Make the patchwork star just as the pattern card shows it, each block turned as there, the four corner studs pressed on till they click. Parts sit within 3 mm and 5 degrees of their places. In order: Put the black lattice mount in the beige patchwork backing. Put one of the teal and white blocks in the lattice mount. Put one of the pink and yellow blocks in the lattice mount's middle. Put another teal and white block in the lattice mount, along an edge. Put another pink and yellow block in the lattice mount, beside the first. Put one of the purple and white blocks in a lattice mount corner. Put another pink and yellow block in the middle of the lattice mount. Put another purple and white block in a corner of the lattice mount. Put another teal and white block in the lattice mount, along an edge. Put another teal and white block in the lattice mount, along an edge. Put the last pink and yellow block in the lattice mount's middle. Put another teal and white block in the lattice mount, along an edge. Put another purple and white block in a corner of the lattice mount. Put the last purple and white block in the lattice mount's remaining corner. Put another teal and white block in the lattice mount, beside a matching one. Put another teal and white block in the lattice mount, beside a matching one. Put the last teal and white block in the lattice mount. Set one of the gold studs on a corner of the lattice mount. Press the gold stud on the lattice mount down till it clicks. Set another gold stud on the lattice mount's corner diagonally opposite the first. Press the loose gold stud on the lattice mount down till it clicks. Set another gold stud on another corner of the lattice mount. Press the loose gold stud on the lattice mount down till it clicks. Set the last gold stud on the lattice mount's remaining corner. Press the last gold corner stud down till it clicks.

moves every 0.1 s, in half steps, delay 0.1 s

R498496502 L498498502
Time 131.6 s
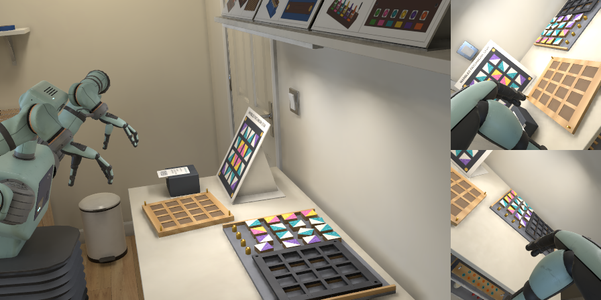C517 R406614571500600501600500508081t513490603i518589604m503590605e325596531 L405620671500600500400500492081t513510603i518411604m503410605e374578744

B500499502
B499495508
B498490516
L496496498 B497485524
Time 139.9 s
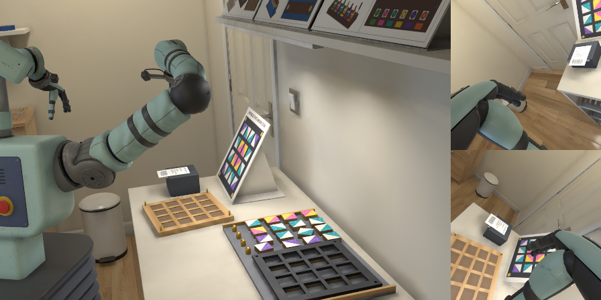C517 R461590636499600498499502600081t513490603i518589604m503590605e483564546 L364586658499600500477500403081t513510603i518411604m503410605e284536634

R548566514513480511500e548630514
R574574496515490512500e534642490
R601584471515502512500e516644459
R624596439513516509500e492644431
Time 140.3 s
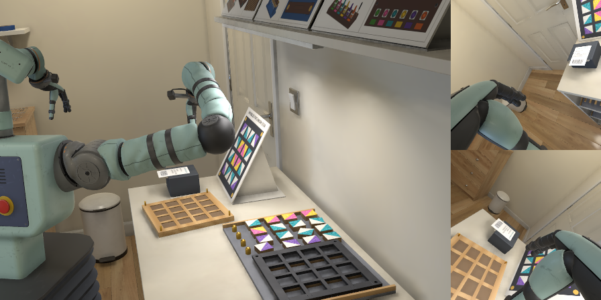C517 R474606638489599506487492599081t513490603i518589604m503590605e490595543 L364586658499600500477500403081t513510603i518411604m503410605e284536634

R641606402509528505500e470632411
R646612361502538501500e449612394
R637610323495544496500e431586385
R617600296488546493500
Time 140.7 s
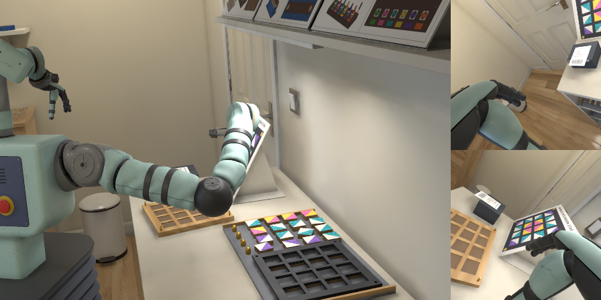C517 R506631613487598515511486598081t513490603i518589604m503590605e479622520 L365586657499600500477499403081t513510603i518411604m503410605e284536634

R590584284482544491500
R562564290480540490500
R535544314479534492500
R517526355481526495500
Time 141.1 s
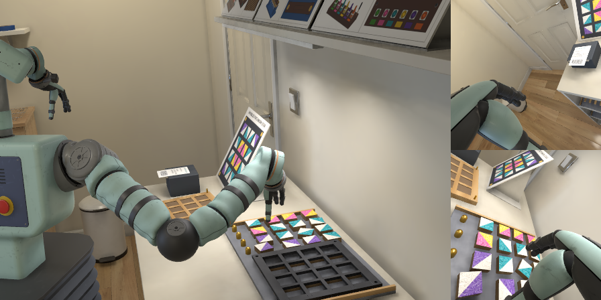C517 R525649566497600507542495591081t513490603i518589604m503590605e460627499 L364586657499600500477500403081t513510603i518411604m503410605e284536634

R507512404487516495500
R501502458493508497500
R499498491
R499496504
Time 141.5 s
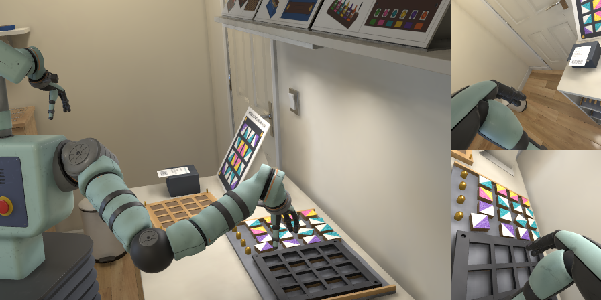C517 R526652547500600499552501585081t513490603i518589604m503590605e455626494 L364586657499600500477500403081t513510603i518411604m503410605e284536635

hold
hold
hold
hold
